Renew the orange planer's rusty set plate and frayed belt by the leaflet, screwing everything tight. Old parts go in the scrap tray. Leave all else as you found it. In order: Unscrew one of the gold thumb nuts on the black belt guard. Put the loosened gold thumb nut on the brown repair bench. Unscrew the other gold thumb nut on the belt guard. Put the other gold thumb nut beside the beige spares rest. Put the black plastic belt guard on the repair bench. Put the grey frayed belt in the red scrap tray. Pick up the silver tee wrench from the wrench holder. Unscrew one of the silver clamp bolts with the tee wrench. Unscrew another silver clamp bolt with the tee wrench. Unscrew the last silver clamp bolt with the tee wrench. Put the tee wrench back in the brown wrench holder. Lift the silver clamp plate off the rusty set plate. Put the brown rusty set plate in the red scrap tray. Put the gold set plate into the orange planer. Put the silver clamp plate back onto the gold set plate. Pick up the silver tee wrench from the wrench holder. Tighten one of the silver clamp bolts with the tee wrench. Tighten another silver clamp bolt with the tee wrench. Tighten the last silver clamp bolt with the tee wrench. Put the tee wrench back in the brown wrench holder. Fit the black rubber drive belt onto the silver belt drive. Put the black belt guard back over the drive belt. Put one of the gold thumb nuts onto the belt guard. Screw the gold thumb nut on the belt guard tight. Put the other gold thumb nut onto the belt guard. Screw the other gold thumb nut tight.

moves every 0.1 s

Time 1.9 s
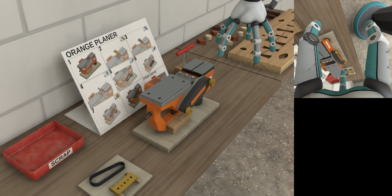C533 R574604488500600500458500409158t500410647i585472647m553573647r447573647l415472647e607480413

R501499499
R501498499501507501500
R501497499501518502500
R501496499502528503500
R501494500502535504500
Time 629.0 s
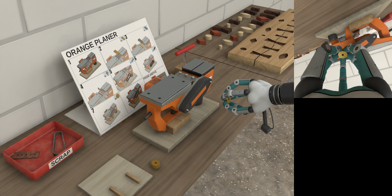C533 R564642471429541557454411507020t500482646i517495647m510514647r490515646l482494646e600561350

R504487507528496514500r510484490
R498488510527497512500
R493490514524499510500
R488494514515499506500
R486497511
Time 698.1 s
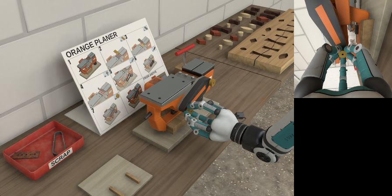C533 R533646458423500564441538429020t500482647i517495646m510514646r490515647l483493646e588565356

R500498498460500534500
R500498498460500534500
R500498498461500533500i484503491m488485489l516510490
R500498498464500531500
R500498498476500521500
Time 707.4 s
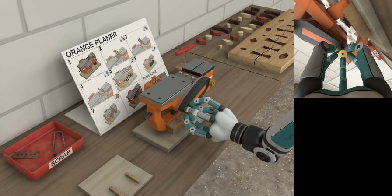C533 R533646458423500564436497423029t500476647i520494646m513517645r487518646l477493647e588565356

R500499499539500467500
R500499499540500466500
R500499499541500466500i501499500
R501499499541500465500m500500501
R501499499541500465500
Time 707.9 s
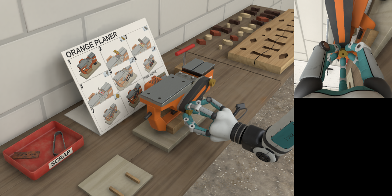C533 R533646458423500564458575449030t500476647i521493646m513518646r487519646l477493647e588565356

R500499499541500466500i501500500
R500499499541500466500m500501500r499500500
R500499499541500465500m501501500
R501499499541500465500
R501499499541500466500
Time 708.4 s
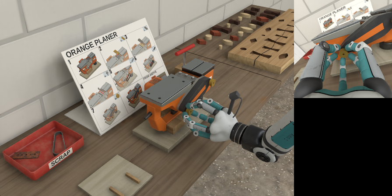C533 R532646458423500564517596520031t500476647i522493646m514519646r486518646l477493647e588565356

R501499499541500466500
R500499499541500465500
R500498499541500465500
R501498499541500465500
R501499499541500465500
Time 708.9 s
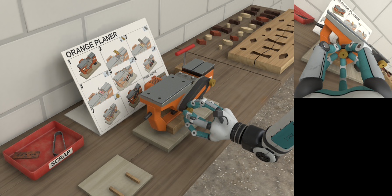C533 R533646458423500564563521575031t500476647i522493646m514519646r486518646l477493647e588565356

R501499499541499466500
R500499499541499466500
R501499499541500465500
R500499499541500465500
R500498499541500466500
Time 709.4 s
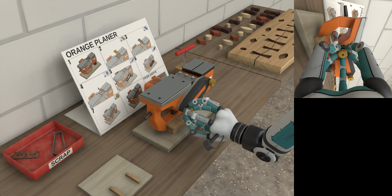C533 R533646458423500564545429555031t500476647i522493646m514519646r486518646l477493647e588565356

R500499499541500466500
R501499499541500465500
R501499499539500467500
R501498499536500470500
R500499499525500479500
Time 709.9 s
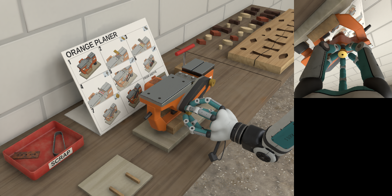C533 R533646458423500564492401491031t500476647i522493646m514519646r486518646l477493647e588565356

R500499499511500491500
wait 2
Rt500502500i498500500m499499500r501499500l502501500
R501498499499500501500t500505500i496501500m497496500r503497500l505502500
R501498499498500502500
R501499499496500504500t500505500i496502500m497496500r503497500l505502500
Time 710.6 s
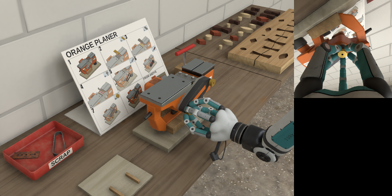C533 R533646458423500564489401487025t500480647i519493646m512516647r488517646l480493647e588565356

R500499499485500513500t500500499i496502500m497496500r503496500l500500499
R500499499472500523500t500499500i496502500m499500500r499500500
R500499499464500530500t500506497i494502497m496495496r503494496l509502496
R500499499461500533500t500516493i483505489m489485489r510484489l521506489
R501499499460500534500t500522487i473509480m483477480r517475480l531509480
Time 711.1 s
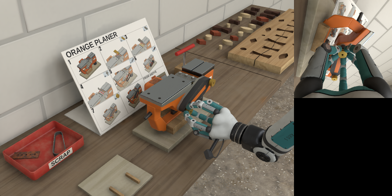C533 R532646458423500564530412536021t500482646i516495646m511514646r490517646l481495646e588565356

R501499499460500534500t500522486i472509478m481475478r518472477l532509477
R501499498459500535500i473509479
R501500498459500535500m480477479r515472478l532507478
R501500498460500534500i474510480r514471478
R501500498460500534500
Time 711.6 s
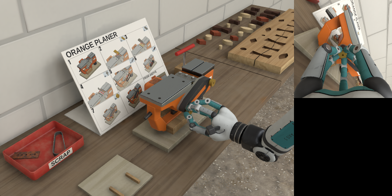C533 R532646458423500564564490576019t500483646i515495645m511513646r492517646l482496646e588565356

R501500498459500535500
R501500498459500535500
R501500497459500534500
R500500497460500534500i474510480m479478478r513471478l532506478
R500500497460500535500
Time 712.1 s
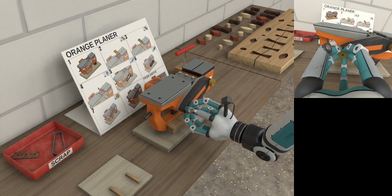C533 R533646458423500564541577549019t500483646i515495645m511513646r492517646l482496646e588565356

R500500497459500535500
R500500497459500534500
R500500496460500534500
R500499496460500535500i474511480m479478478r512470478l532507477
R500499496459500535500
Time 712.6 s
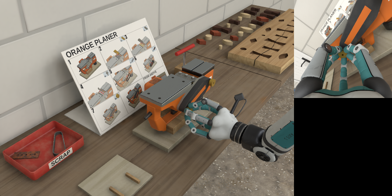C533 R533646459423500564481596478019t500483646i515495645m511513646r492516646l482495646e588565356

R500499496460500534500
R500498496463500532500
R500498496466500529500
R500498496469499526500
R500497496472499524500
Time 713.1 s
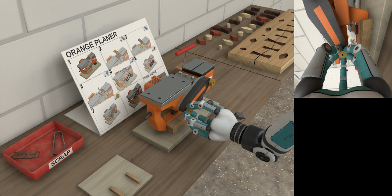C533 R533646458423500564441539429019t500483646i515496645m510513645r491516646l482494646e588565356

R500497497473500523500
R500497497473500523500t501522486i475510481m480478480l532509477
R500497497473500523500
R500497497474500523500
R501497497474500523500
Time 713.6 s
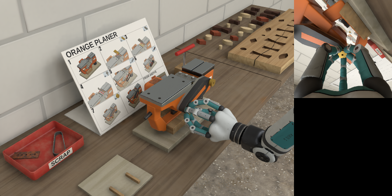C533 R532646458423500564438474426019t500483646i515495645m510513645r491516646l482495646e588565356

R501497497476500521500
R501497497485500512500
R501497498495499504500
Rt501522486m479480480r512471479l533508476
hold
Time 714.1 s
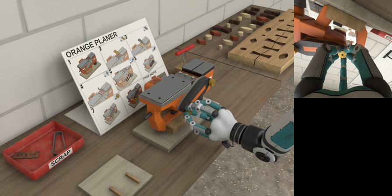C533 R532646458423500564446447435019t500483646i515495645m510513645r491516646l482495646e588565356

Rt501516491i482508488m485485487r511479486l525506484
Rt500505498i494503497m495495497r503493497l508502497
R501497498502500499500t500499500i501500500m501500500r499500500l500501500
R501497498503500498500r499500500l499500500
R500498498504500497500t500500499i500500499m500501499r499500499
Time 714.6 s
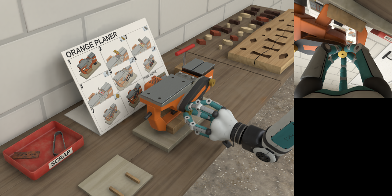C533 R533646458423500564445449434023t500480647i518494646m512514646r490517647l480494647e588565356

R500498499509500492500t500500499i500500499r499501499l499500499
R500498499516500487500t500499499i501500499m501502499r498502499l498499499
R501498499523500481500t500499499i501500499m501502500r499502500l498499499
R501499499528500476500t500499499
R501499499533500472500i500499499l499500500
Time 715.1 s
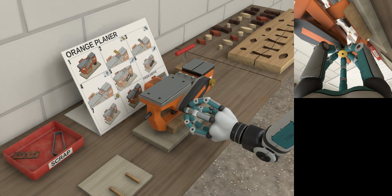C533 R533646458423500564436489424027t500478646i520494646m513516645r489519646l478493646e588565356

R500499499536500470500
R500499499537500470500t500501500
R500499499536500470500
R501499499534500472500
R501499499529500476500i499500500
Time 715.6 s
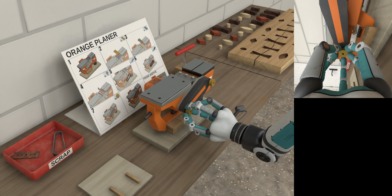C533 R533646458423500564456573447027t500478646i520493645m513516646r489519646l478494646e588565356

R501499499517500486500i498500500
hold
hold
Rt500498501i502499501m500502501r498500501l499499501
R500498499499500501500t500502501m498499501r500497501l502500501
Rt500503501m498498501r501496501l504500501
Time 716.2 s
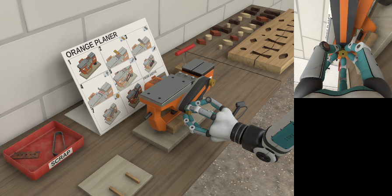C533 R533646458423500564462580454028t500478646i521493646m512517646r488519647l477493647e588565356

R500499499498500501500t500505500m497496500r502496500l505501500
R500499499497500502500t500501500m500500499r503495500l506502500
R500499499496500504500t500500499m500500499r503495499l506502499
R500499499494500505500r500499499l506502499
R501499499493500506500t500507497i494502497m495493496r504494496l507502496
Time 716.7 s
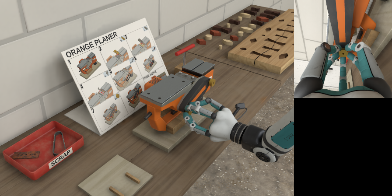C533 R532646458423500564458575449023t500479647i522493646m512516647r490514647l483495647e588565356

R501499499492500507500t500516492i482506490m488483489r511484488l518506488
R501500500487500511500t500522488i474509483m483476482r516477482l526508481
R501500499482500515500t500522487i473510482m482475480r517476480l528507479
R502500499480501517500t500523486i473512481m481476479r516475479l529505479
R502500499479500517500i474513481l529504479
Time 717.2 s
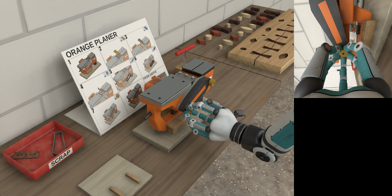C533 R532646458423500564444549433018t500481646i518491645m512513646r493513645l485498646e588565356

R502500499479500518500l529503479
R502500499479500518500
R501500499478500518500
R501501498480500516500i475515481m480477479r514474479l530501479
R501501498487500510500
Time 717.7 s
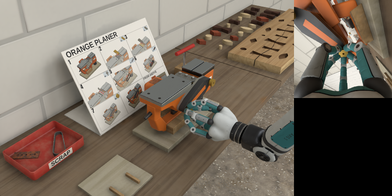C533 R532645458423500564436502423018t500481646i518491645m512513646r493513645l485497646e588565356

hold
Ri475516481m479477479r513474480l530500479
R501501498499500501500
Ri475516481r512474480l530499479
Rt500518490i480512487m483482485r511480486l523502486
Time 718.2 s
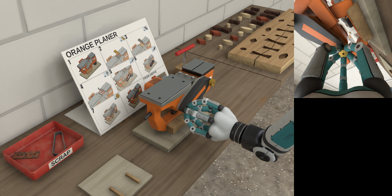C533 R532645458423500564436497423018t500481646i519492645m511513646r493513645l485497646e588565356

Rt500506497i492504496m494494496r504493496l509500496
Rt500499500i499498500m501500500r500501500l500501500
Ri500497500m501501500l500500499
Ri500498500l500500499
R501500499t500500499i500498499r500500499
Rt500498499i502498500m501502500r499502499l499499499
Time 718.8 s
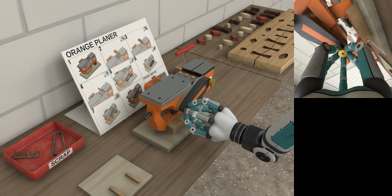C533 R532646458423500564436496423023t500478647i520492645m513514646r491515646l481497647e588565356

Rt500494499i507498500m503506500r495507499l493496499
Rt500494499i507499501r493508500l492495499
Rt500496500i505500501m502505501r494505501l493495500
Rt500499501i502501501l497498501
Ri500501501l500499501
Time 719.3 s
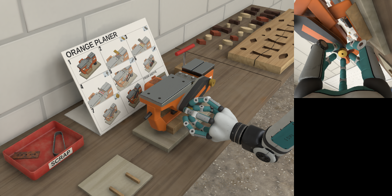C533 R532646458423500564436496423038t500472646i527491646m515521647r484522646l473492646e588565356

R501499498i498501500
R506499495i498501500m500501500
R512498489
R523498480
R531499473
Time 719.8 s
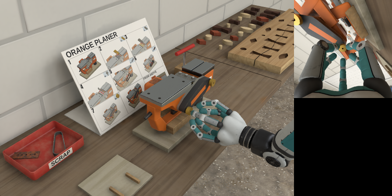C533 R540646452423500564436496423038t500473647i525492647m515522647r484522646l474491647e590563354

R536499470
R535499470
R527499477
R517499485
R508499493
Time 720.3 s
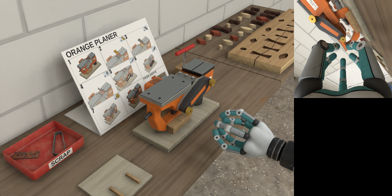C533 R553646440423500564436496423038t500473647i525492647m515522647r484522646l474491647e597559348

hold
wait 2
R500500499
R499500500501500499500t500502500i499501500m499498500r500499500l501501500
R496499503506500495500t500503499i497501499m498497499r502498499l503501499
R490499508513500490500t500512494i484505492m490486492r510487493l516505492
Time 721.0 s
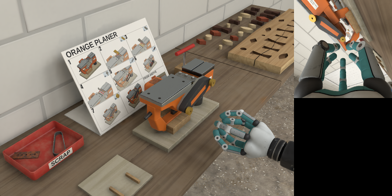C533 R553646441423500564436501423036t500474647i525492646m515520647r484521646l475492646e597559348

R482500515522500481500t500501500i499500500m500499500r501499500l502501500
R475500520530500474500t500505498i494502497m496494497r503495497l506502497
R472499523535500471500t500510495i487504493m492489492r508489493l513504493
R472500523535500471500t500497502i505498503m503505503r497503503l495498503
R475499521528500477500i509497505r495507505l491497505
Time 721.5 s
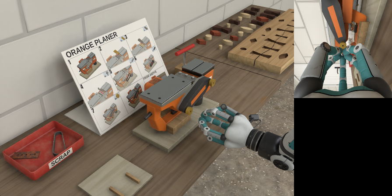C533 R540646452423500563452565441011t500485642i512496641m507510641r492511641l488496641e591563353

R479499517519500484500
R485499512510500491500
R490499508
R495498504
hold
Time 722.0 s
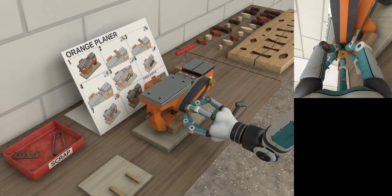C533 R532646458423500563463581454032t500476647i523492647m514520647r486520647l477492647e588565356

R500499499
hold
Rt500502500i498501500m499498500r501499500l502501500
R501499499t500506500i495502500m497495500r503496500l505502500
hold
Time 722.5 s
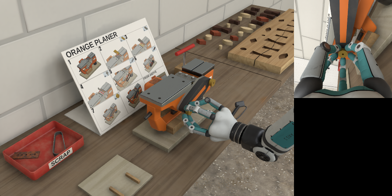C533 R532646458423500563463581454027t500479647i520493647m513517647r487518647l479493647e588565356

Rt500506500i495502500m496495500r503496500l505502500
Rt500500499i499500500m496495499r503496500l505502500
Rm499499499r503496500l503501500
Rt500507497i493502497m496494496r503495497l506502497
Rt500517492i481506489m488484489r510486490l518506489
Rt500521489i475508484m485479484r513482485l523508484
Rl523507485
Rt500520489i475507484m484478483r514481485l524507484
